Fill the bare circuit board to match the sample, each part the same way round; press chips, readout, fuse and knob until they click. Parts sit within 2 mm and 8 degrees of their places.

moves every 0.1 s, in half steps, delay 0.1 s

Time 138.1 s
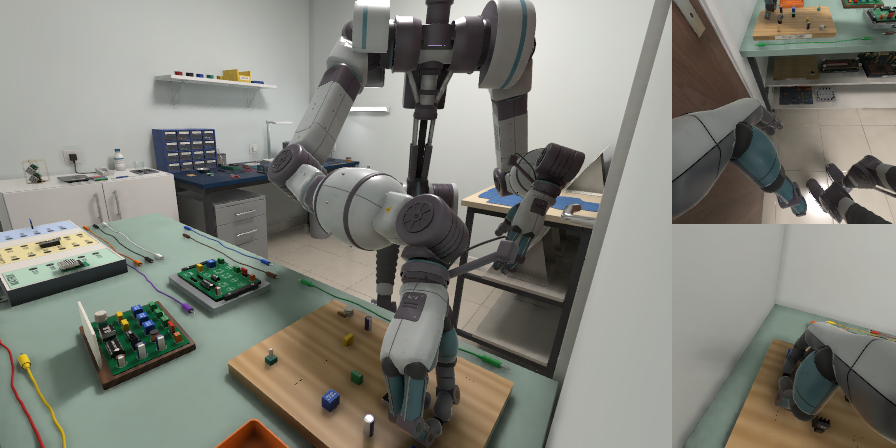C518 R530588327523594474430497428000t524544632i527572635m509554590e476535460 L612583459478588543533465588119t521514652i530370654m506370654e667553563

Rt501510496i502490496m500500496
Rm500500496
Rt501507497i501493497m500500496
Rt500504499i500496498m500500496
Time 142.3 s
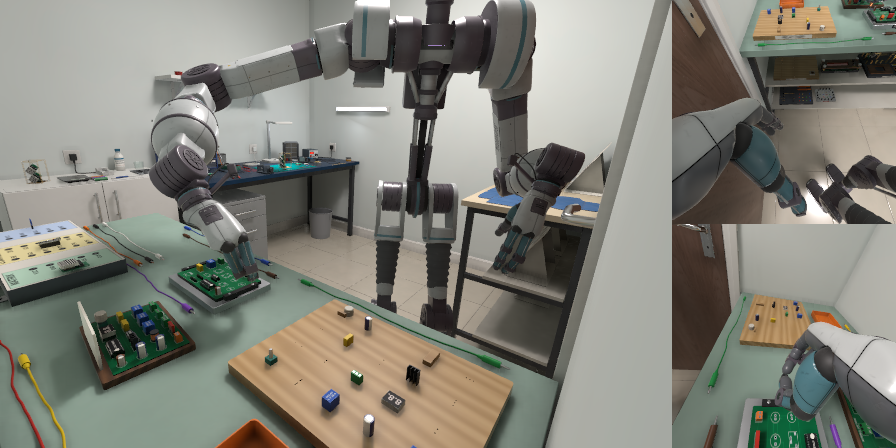C518 R452577407529594515555496417000t524544633i527571635m509556579e404482520 L612583459478588543533466588119t521514652i530370654m506370654e667553563

R450504551503472499500
R462506537503478499500
R475510525503484499500
R486510514502490501500
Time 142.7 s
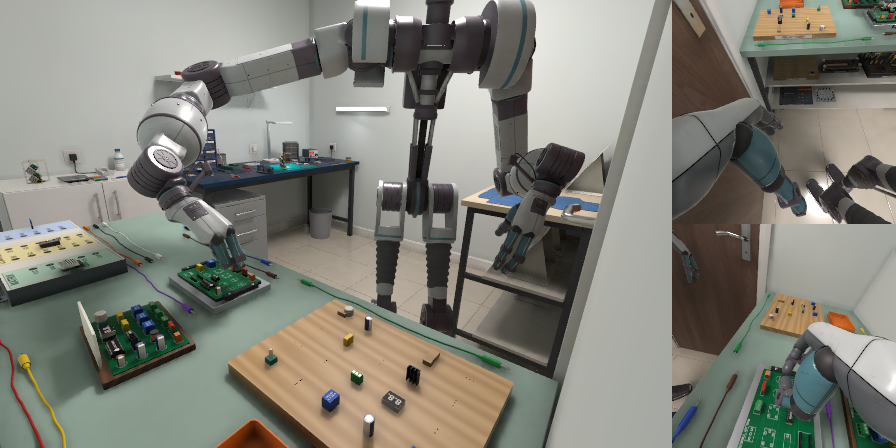C518 R444579416527594520568496427000t524544633i527571635m509556579e403481522 L612583459478588543533465588119t521514652i530370654m506370654e667553563

R493508506t501510495i502491495
Rt500506497i501494497
Rt500505498i501495498
hold
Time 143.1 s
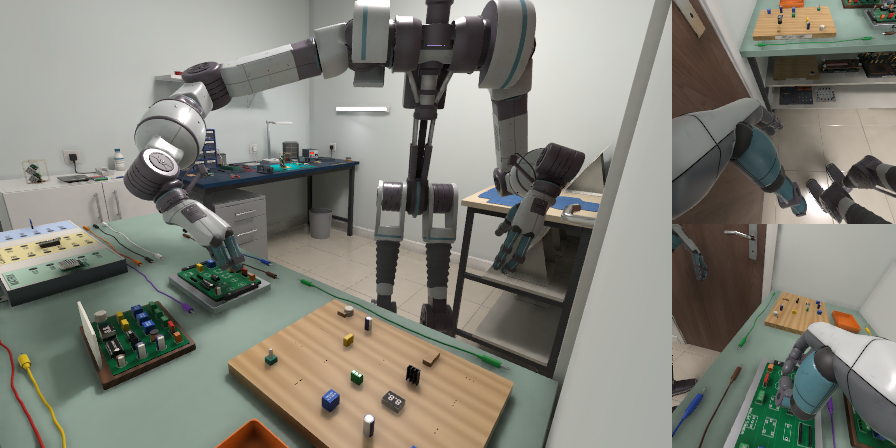C518 R443580417526594521569497428000t524544633i527571636m509556579e403481522 L612583459478588543533465588119t521514652i530370654m506370654e667553563

Ri501495497
hold
hold
R500498500
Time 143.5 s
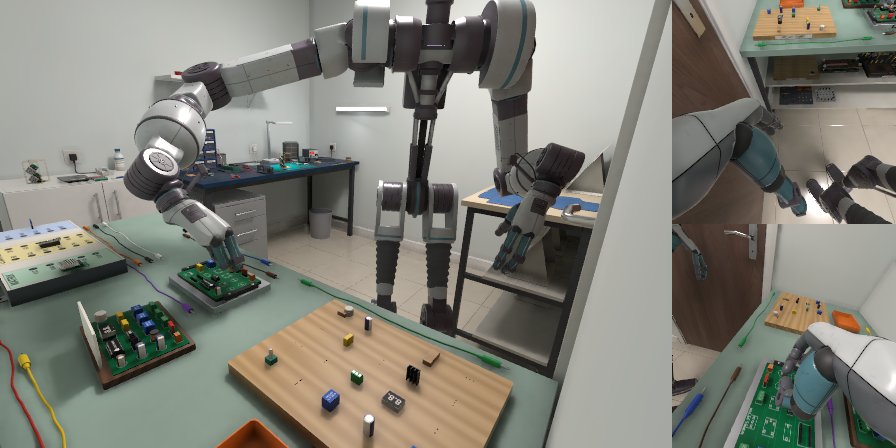C518 R443580417526594521569497428000t524544634i527571635m509556579e403481522 L612583459478588543533465588119t521514652i530370654m506370654e667553563

hold
hold
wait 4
R503508503
R506514507
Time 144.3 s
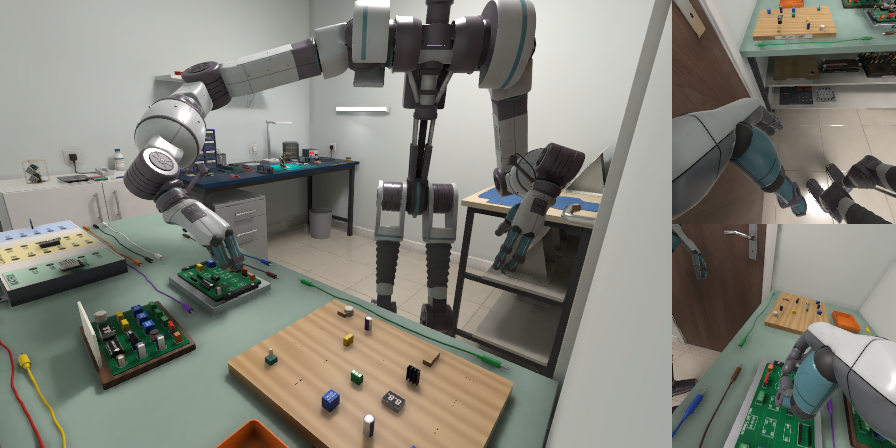C518 R443579417526594521569497428000t524544634i527571635m509556579e403481522 L612583459478588543533465588119t521514652i530370654m506370654e667553563

R506520507
R503518503
R501516503
R501512503
